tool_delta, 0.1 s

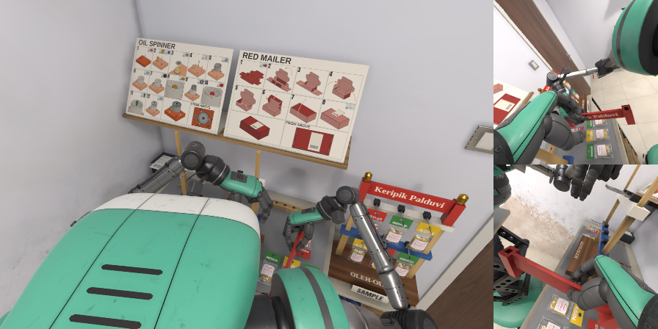R 160 642 473, -13 94 -31, -93 0 37, 3, tips 16 35 124, 24 53 125, 6 52 125, -10 43 56, -22 42 51. L 32 495 451, 23 97 -11, -97 24 4, 28, tips 15 -26 124, 24 -68 126, 7 -68 126, -10 -40 66, -21 -39 59. Base. Camera 841, 2 59 81, 100 -3 0

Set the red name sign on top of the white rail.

R500500500500500500497t502521492i498490496m499489494r500499500l501500500 L506471543494497518501t500500500i500500500m500501500r500500499l500500500 B500500500
